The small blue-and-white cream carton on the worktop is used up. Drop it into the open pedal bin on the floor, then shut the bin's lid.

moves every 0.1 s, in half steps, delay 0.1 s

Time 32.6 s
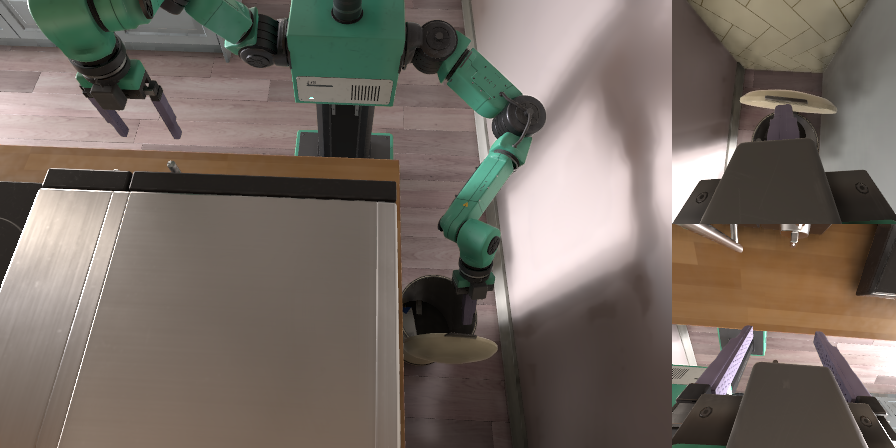C566 R421646357500600500400500504080e427621422 L577746293506584446401500489000e597689395

L498536455
L498544466
L499546487
L500542506
L504528530
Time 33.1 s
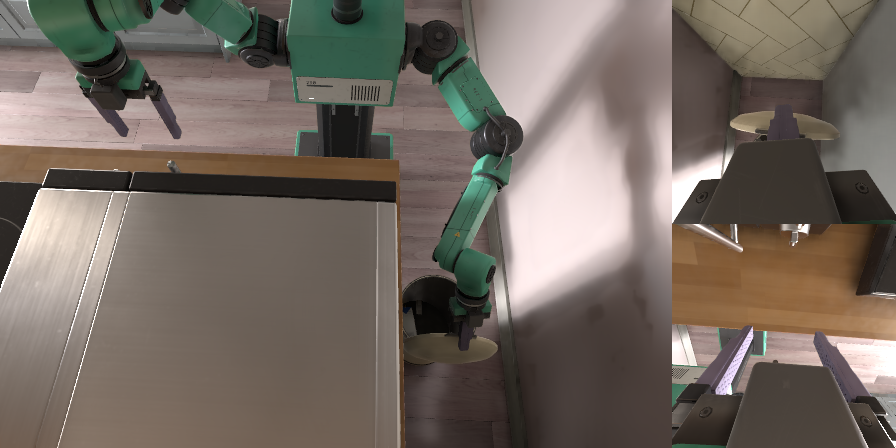C566 R421646357500600500400500504080e427621422 L576756284506583445401500489000e589693389

L504514550503500500500
L506512569510500502500e544492533
L506516581514500503500e545488537
L508524585518500502500e538490536
L508530585520500503500e531492531
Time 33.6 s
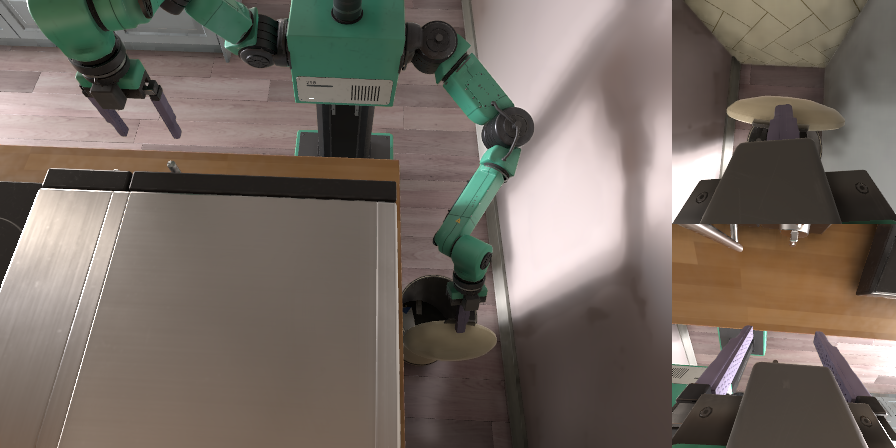C566 R421646357500600500400500504080e427621422 L577761300505587451401500489000e600692399

L506536584521500502500
L506538578521500502500
L504532564517500503500
L502522545513500502500
L503512525
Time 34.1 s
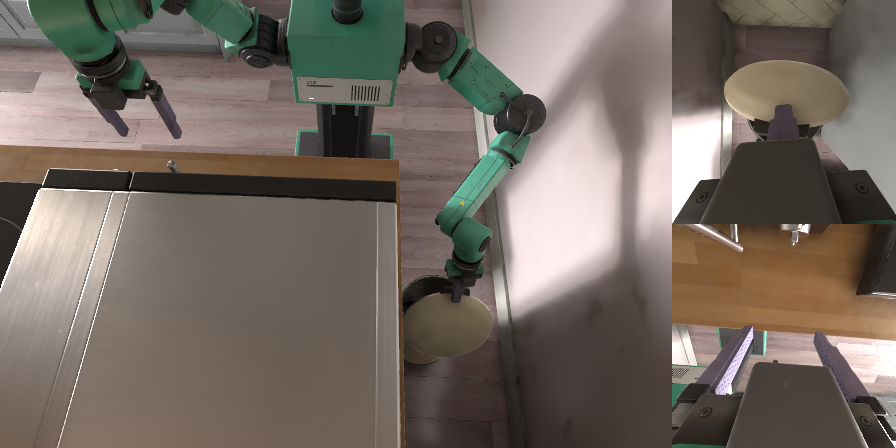C566 R421646357500600500400500504080e427621422 L579769319504594465401500489000e605691405

hold
hold
hold
L499498501
hold
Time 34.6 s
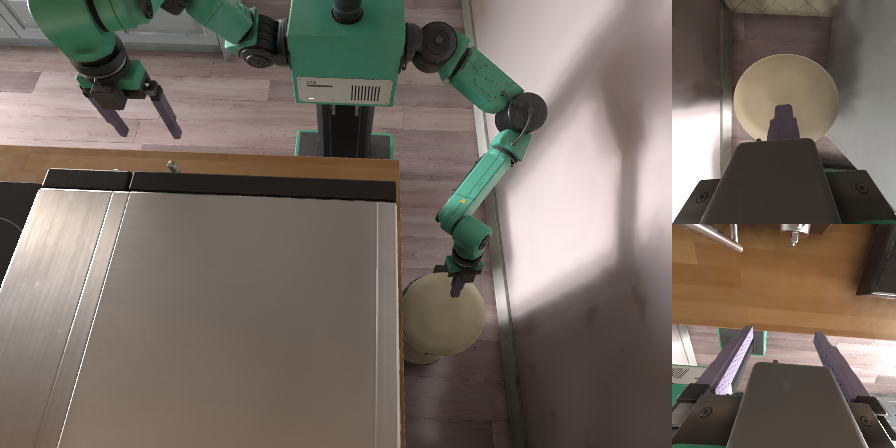C566 R421646357500600500400500504080e427621422 L579771320504594467401500489000e605691405

hold
hold
hold
L500480503500500500540
L499460507500500500540
